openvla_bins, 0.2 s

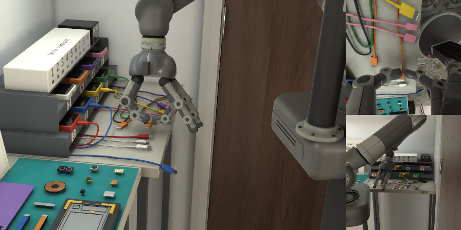R -53 17 1323, -4 98 19, 97 8 -22, 4, tips 0 -15 158, 30 110 168, 0 12 161, -30 110 169. Base. Camera 1415, 4 -92 -39

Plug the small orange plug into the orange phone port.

126 130 118 127 130 129 0 128 129 127 128 126 129 128 127 128 128 128 128 128 128 128
